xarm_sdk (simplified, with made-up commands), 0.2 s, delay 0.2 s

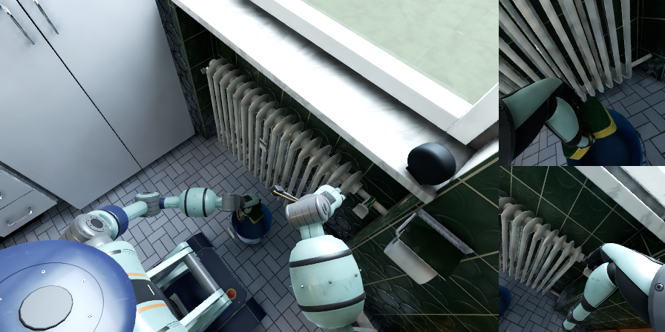R 570 -132 853, 0 0 -100, 100 0 0, 96, tips 15 -12 123, 21 106 124, 4 106 125, -13 107 122. L 563 104 332, -2 -16 -99, -100 0 2, 45, tips 15 -13 125, 21 -73 126, 4 -72 126, -13 -68 122. Camera 269 -204 1554, 31 36 -88, 75 -66 0
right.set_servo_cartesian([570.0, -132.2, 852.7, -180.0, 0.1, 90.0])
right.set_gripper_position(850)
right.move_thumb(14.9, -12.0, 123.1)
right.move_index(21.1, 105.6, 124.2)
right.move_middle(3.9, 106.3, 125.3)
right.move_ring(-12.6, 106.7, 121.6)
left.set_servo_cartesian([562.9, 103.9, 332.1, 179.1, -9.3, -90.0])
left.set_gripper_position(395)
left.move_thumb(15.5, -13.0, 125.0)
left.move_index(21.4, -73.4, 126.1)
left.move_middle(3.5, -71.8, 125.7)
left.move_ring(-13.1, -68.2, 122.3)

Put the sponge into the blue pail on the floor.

right.set_servo_cartesian([570.1, -132.3, 853.0, -180.0, 0.1, 90.0])
left.set_servo_cartesian([558.7, 99.4, 262.9, 178.8, -9.7, -90.0])
left.set_gripper_position(261)
left.move_thumb(15.1, -21.0, 123.7)
left.move_index(21.4, -70.4, 125.7)
left.move_middle(3.6, -70.2, 125.4)
left.move_ring(-12.9, -65.6, 121.8)
